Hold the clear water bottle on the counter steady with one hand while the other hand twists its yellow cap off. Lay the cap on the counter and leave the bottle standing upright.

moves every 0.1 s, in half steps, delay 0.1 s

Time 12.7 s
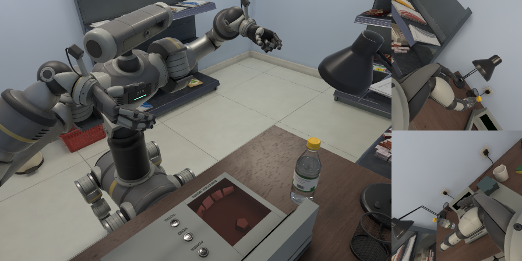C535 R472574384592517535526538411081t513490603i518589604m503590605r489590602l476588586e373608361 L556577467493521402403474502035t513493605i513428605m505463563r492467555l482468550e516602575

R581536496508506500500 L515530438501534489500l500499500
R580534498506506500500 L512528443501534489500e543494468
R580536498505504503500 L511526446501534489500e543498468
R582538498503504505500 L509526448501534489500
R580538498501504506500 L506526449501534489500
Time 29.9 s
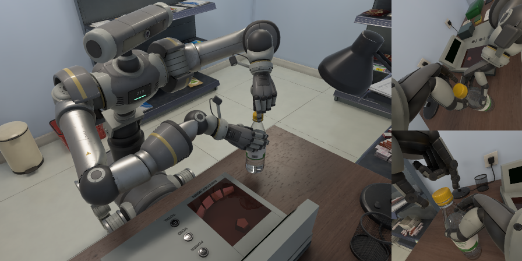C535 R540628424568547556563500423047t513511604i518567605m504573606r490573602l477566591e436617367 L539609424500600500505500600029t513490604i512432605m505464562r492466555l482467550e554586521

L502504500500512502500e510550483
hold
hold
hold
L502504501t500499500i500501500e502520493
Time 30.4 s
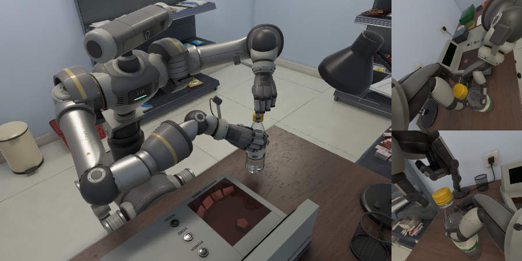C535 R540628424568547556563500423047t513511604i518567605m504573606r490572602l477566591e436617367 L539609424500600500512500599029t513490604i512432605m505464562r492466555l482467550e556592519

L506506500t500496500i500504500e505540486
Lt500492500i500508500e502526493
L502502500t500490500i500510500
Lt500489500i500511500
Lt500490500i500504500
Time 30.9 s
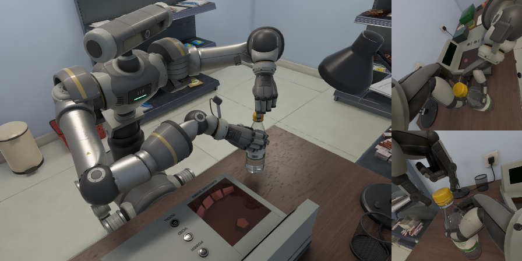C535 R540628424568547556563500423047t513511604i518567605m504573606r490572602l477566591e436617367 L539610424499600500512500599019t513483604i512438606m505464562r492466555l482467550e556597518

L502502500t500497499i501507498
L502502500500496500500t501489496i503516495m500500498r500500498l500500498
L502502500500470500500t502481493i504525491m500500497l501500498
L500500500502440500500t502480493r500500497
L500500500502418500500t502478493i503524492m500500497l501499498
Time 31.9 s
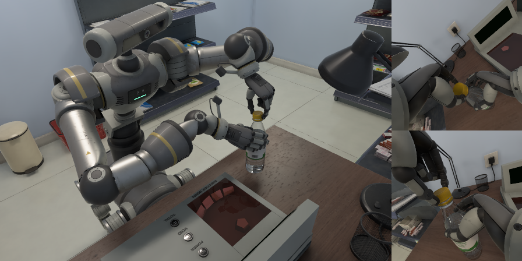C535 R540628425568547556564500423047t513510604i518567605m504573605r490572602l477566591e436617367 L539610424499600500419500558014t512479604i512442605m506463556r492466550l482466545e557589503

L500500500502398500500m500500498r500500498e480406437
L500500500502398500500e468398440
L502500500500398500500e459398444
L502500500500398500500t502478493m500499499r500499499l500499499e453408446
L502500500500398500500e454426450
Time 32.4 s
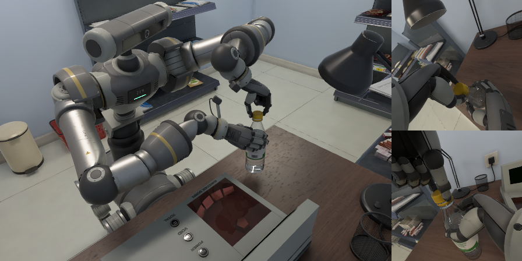C535 R540628424568547556564500423047t513510605i518566605m504573605r490572602l477566591e436617367 L539609424500600500406500466014t513479604i512442605m506463554r492466548l482466544e548563487

L502500500500406500500e462450456
L502500500500442500500
L500500500500480500500i504522492r499499499l500499500
hold
L502500500
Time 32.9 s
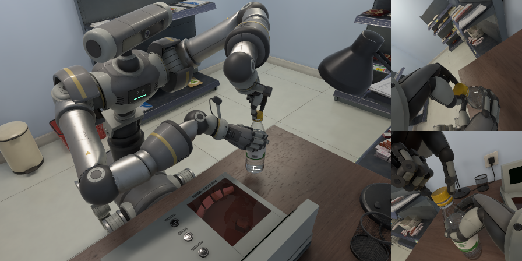C535 R540628425568547556564500423047t513510605i518566605m504573605r490572602l477566591e436617367 L539609424500600500438500422015t513480604i512442605m506462553r492465547l482465543e543557481

L502500500t501483495i502517495r500499500
Lt500494499i500506499r501500500
Lt500501500i499500500
Li500499500r500501500
hold
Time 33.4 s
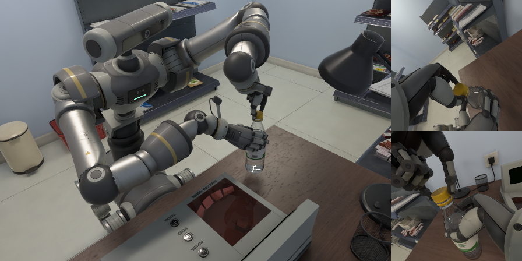C535 R540628424568547556564500423047t513510605i518566605m504573605r490572602l477566591e436617367 L539609424500600500437500422017t512482604i512441605m506462553r492465547l482465543e543557481

Lt500500499i500499500
Lt500502500i500497500
Lt500507500i500493500m500501503r500500502l500501501
Lt500509500i500493500m500501506r500501503l500502504
Lt500505500m500501506r500501506l500501503
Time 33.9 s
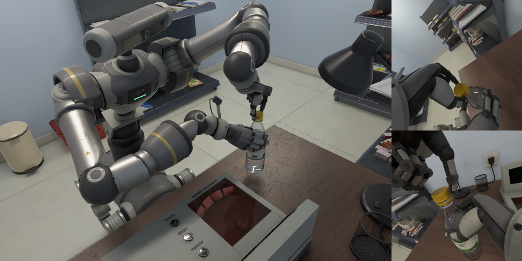C535 R540628424568547556563500423047t513510605i518566605m504573605r490572602l477566591e436617367 L539609424500600500437500422024t513486604i512436605m506463554r492465548l482465544e543557481

Lm500500505l501501504
Lm500500504l501501503
Lt500499500r500500502
Lr500500502
L502502500500504500500l500500501
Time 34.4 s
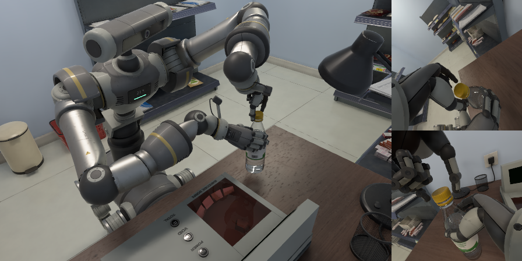C535 R540628424568547556563500423047t513510605i518566605m504573605r490572602l477566591e436617367 L539609424500600500437500422028t513489604i512433605m506464562r492467554l482467549e543557481

L502502500500530500500l500500501e501496512
L500502500500560500500
L500500500500582500500
L502500500500594500500e516504562
L502500500500598500500
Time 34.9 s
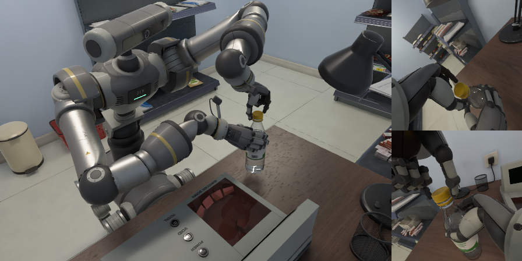C535 R540628424568547556563500423047t513510605i518567605m504573605r490572602l477566591e436617367 L539609424500600500408500461028t513489604i512433605m506464562r492466555l482467550e545557491

L500500500500600502500
L500500500500602502500e533562582
L500502500500602500500e535582580
L502502500500600500500
L502502500500600500500
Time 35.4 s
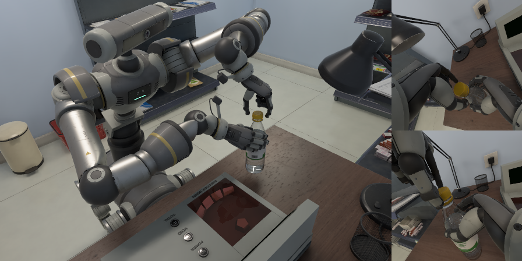C535 R540628424568547556563500423047t513510605i518566605m504573605r490572602l477566591e436617367 L539609424500600500411500545028t513489604i512433605m506464562r492466555l482467550e552569508

L500500500500602500500
L502502500500596500500e500538549
L504502499498562500500
L502500500498528500500
L500502500500512502500
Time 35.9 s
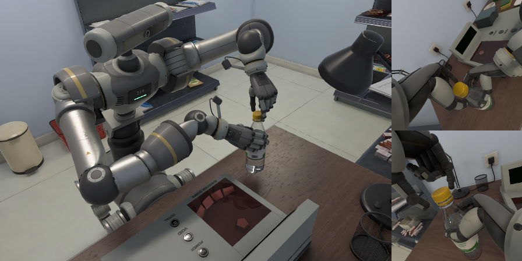C535 R540628424568547556563500423047t513510605i518566605m504573605r490572602l477566591e436617367 L539609424500600499475501597028t513489604i512433605m506464562r492466555l482467550e553581523

L501502498500510502500
L501500498500510500500
L500500500500510500500
L500502500500510500500
L502502500500508500500
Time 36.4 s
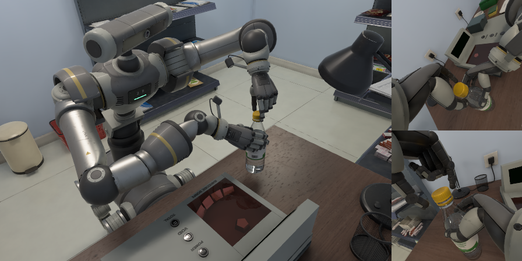C535 R540628424568547556563500423047t513510605i518566605m504573605r490572602l477566591e436617367 L539609424500600499485501599028t513489604i512433605m506464562r492466555l482467550e553582523

L502500500502508500500
L502500500500510500500
L500502498500510500500
L500502500500510500500
L502500500500510500500
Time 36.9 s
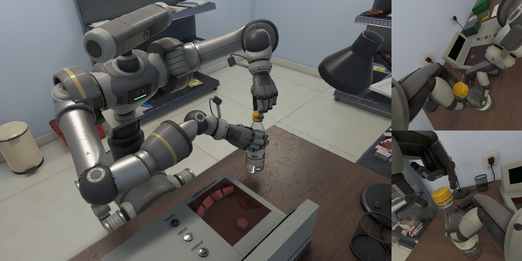C535 R540628424568547556563500423047t513510605i518566605m504573605r490572602l477566591e436617367 L539609424500600500493500600028t513489604i512433605m506464562r492466555l482467550e553582523

L502500500500510500500
L502502500500510500500
L502502500500510500500
L500500498500510500500
L494500493502512500500e509522485
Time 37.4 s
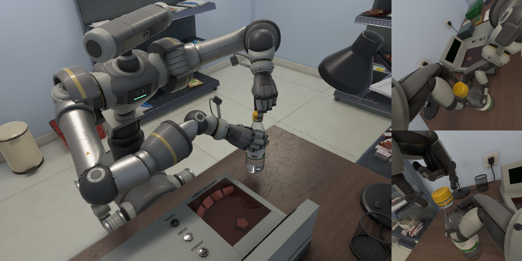C535 R540628424568547556563500423047t513510605i518566605m504573605r490572602l477566591e436617367 L539609424500600499504501600028t513489604i512433605m506464562r492466555l482467550e553583523

L492500494502512500500e515556469
L502504500500510500500e515580471
L510502506e508564483
L507502504500500502500e502530493
hold
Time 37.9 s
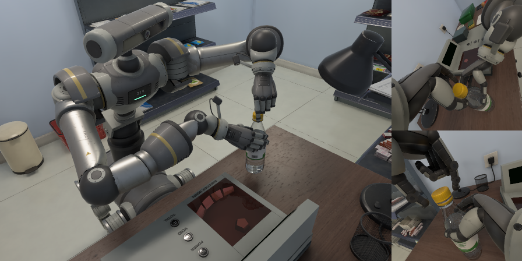C535 R540628424568547556563500423047t513510605i518566605m504573605r490572602l477566591e436617367 L540609424500600500512500599028t513489604i512433605m506464562r492466555l482467550e556597518

hold
Li501501500
L503500497t500496500i501504500
Lt500493500i500507500e501508498
Lt500490500i500510500
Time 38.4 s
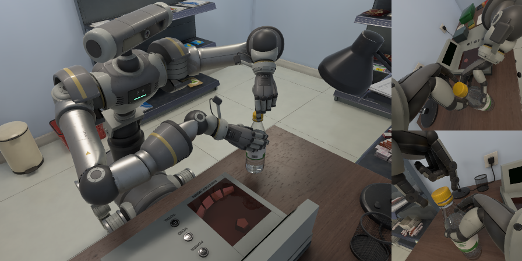C535 R540628424568547556563500423047t513510605i517566605m504573605r490572602l477565591e436617367 L540609424500600500512500599025t513487604i513435605m506464562r492466555l482467550e556598517

Lt500489500i500511500
Lt500490500i500501500
L500500500500496500500t500497499i501506498
L502500500500470500500t501489497i502516495m500500498r500500498l500500498
Rt498545482i500477494m500483496l500498501 L502502500500442500500t502482493i504525491m500500497
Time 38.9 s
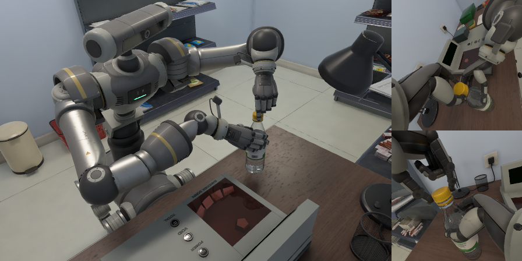C535 R540628424568547556563500423047t513510605i518566605m504573605r490572602l477565591e436617367 L540609424500600500507500600015t512480605i513440605m506464562r492466555l482467550e556597517

L500500500500418500500t503480493r500500497l501500498
L500500500502404500500t503478493i503524492m500500497l501499498
Rl501499500 L500500498500400500500m500500497r500500498
L501500498500398500500r500500498l500500498e505474431
L500500500500398500500t503477493i504523492m500500497r500500498l500500498e499446430
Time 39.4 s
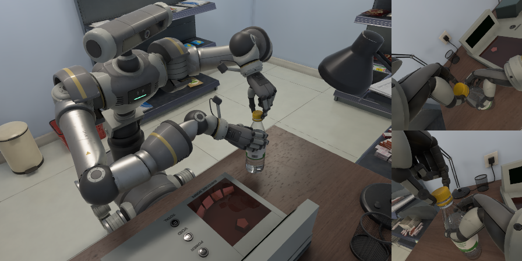C535 R540628424568547556564500423047t514510605i519566605m504573605r490572602l477566592e436617367 L540609424500600500432500573014t512480604i512443605m506464557r492466552l483466546e557593506

L500500498500398500500e489418435
L500500500500398500500m500500498r500500498l500500498e478404438
Rt497545483i498478494r501493499l501499500 L500500500502398500500e469398442
L502500500502400500500m500499498r500499498l500499499e459398444
L501500498500398500500e454408448
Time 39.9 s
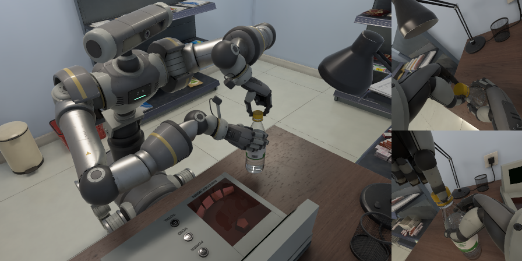C535 R540628424568547556563500423047t514510605i519566605m504573605r490572602l477566592e436617367 L539609424500600500401500485014t513480604i512443605m506464554r492467549l482467544e550567490

L502500500500398500500e452424448
L502498500500406500500e458444455
L502492500500442500500r499499499l500499499
L502484500500480500500e488484495
L500476500e485474504
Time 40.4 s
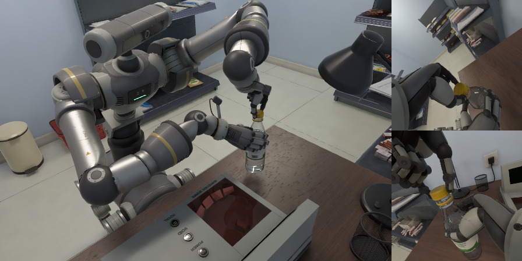C535 R540628424568547556563500423047t514510605i519566605m503573605r490572602l477566592e436617367 L540608424500600501437501422015t513480604i512443605m506463553r492465548l482465543e542554481

L500470498e481472507
L500480498
hold
hold
hold
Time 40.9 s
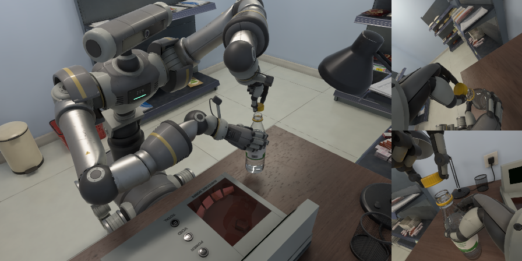C535 R540628424568547556563500423047t514510605i519566605m503573605r490572602l477566592e436617367 L540603424500600500437500422015t513480604i512443605m506463553r491465547l482465543e539551482

R502506500t499535490i499483496m501487497r501494500 L516498514500510500500
R502502500t498513498i499494499m500496499r500498500l500499500 L534498528500520500500
Rt500499500i500501500m500501500r500501500l500501500 L545500538498528500500
L547502539500534500500
Rt499500500i500501500r500501500l500502500 L545504540500536500500
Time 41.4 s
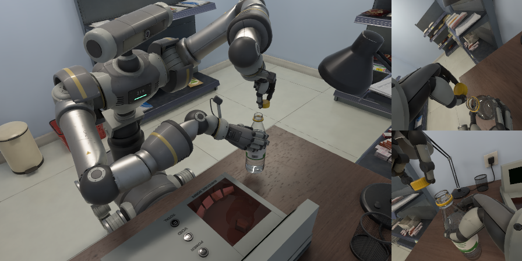C535 R540628424568547556563500423052t514507604i519568605m503574605r490573602l477566592e436617367 L547602431500600500425500433015t513480604i512443605m506463553r491465547l482465543e544554494

R500502500t499501500m500501500r500501500 L540510537500538500500e515518566
Rt499500500i500503500m500503500r500503500l500503500 L535516532500538500500
Rt499496499i500506500m500507500r500507500l500507500 L532520527500536500500e519538559
Rt498492499i499510500m500510500r500510500l501508499 L529526524500536500500e524552552
R500500498t499491500i499513499m500510500r500509500l501508498 L524530521500536500500
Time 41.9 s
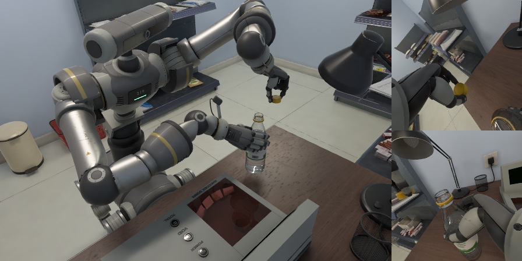C535 R540628424568547556563500423060t514504604i519573606m503580605r490579602l477573592e436617367 L557606440500600500407500464015t513480604i512443605m506463553r491465547l482465543e549563511

R489492490t499492501i499511500m500508500r500509500l500509496 L519532518500536500500e512548548
R477486481t500492500r500506500l499511495 L514536513500538500500e512554546
R468478471t500493499i500505499 L515542509500538500500e511558543
R461466469l499506497 L511542510500536498500e507552542
R457466468l499504498 L506548509500536500500
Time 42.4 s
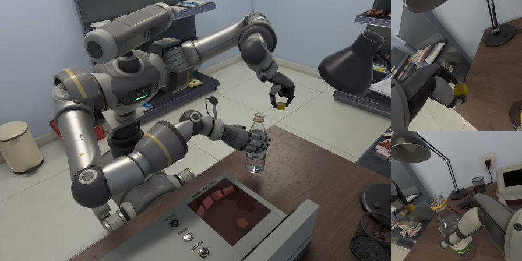C535 R535624419569547556563500422081t513491604i518587605m503589605r490590602l477585588e429613363 L562616444500600500400500499015t513480604i512443605m506463553r491465547l482465543e552577523

R460468465 L505552503500536500500
R464466466l500502499 L505554503500536500500
R466464472e455464485 L501556504498538500500
R472470478 L500560502498538500500
R481478482 L500562500500536500500
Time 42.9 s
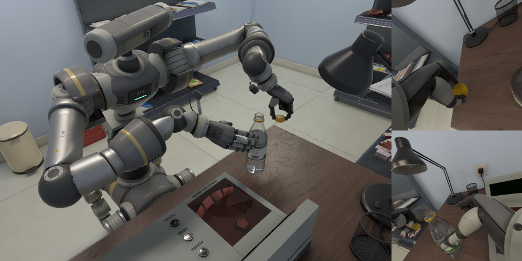C535 R524614411569547556563500422081t513490603i518587605m503589605r490590602l476588586e416605358 L563630445500600500406500534015t513480604i512443605m506463553r491465547l482465543e551587533

R491490490 L500566498500536500500t501477492r500499499
L500566498500536500500
R500500500 L498570500500528500500
L498572499498518500500
L500562498498510500500
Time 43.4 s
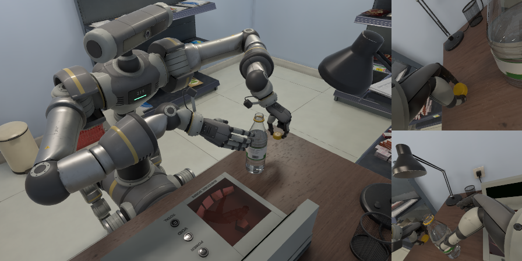C535 R522612409568547556563500422081t513490603i518587605m503589605r490590602l476588586e414604358 L563649444500600500420500560015t512480604i512443605m506463553r491464547l482465543e550594538

R500500500 L500550500
L500536500e504500491
L500526500
L500516500
L500512500
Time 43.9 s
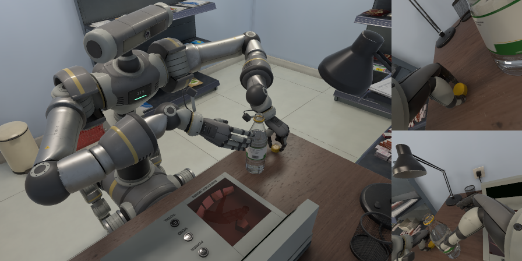C535 R522612409568547556563500423081t513490603i518587605m503589605r490590602l476588586e414604357 L563660444500600500422500563015t512480604i512443605m506463553r491464547l482465543e550595536

L500504500
hold
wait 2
Lt502482495i503517495
Lt500494499i501506499
L500502500t500501500i500499500
